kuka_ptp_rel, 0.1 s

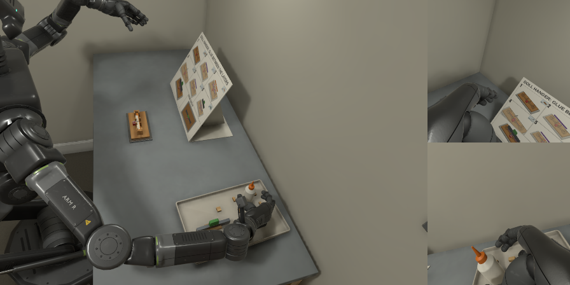R joints 42 65 -27 55 134 -47 -4, 597 -522 57, 38 81 -45, 91 -42 0, 65, tips 15 7 124, 23 87 125, 7 87 125, -10 40 66, -22 40 59. L joints 80 55 -31 120 59 -90 106, 542 227 330, 46 -64 -61, -78 -63 7, 96, tips 15 12 123, 21 -106 124, 4 -106 125, -13 -107 122, -28 -104 102. Torso joints 178. Base. Camera 151 -847 818, 44 55 -71, 84 -54 9

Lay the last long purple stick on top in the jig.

R: PTP_REL {A1 0.79, A2 0.95, A3 0.28, A4 -0.70, A5 -0.13, A6 -1.58, A7 0.51}
R: GRIP(64.4)
